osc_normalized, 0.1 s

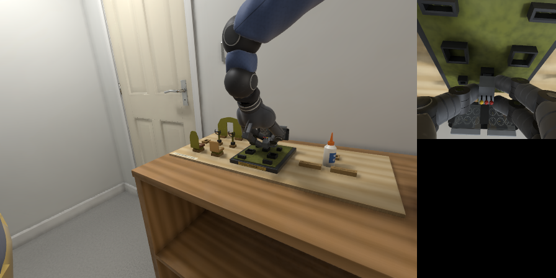R 771 -172 65, 65 -2 -76, 4 100 1, 15, tips 0 -19 176, 15 18 178, -15 18 178. Base. Camera 170 -375 277, 77 56 -30, 57 -82 -7

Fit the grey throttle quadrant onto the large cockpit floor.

[0.001, -0.001, -0.016, 0.000, 0.000, 0.000, 1.00, 0.000, 0.000, 0.000, 0.000, 0.000, 0.000, 0.000, 0.000, 0.000, 0.000, 0.000, 0.000]
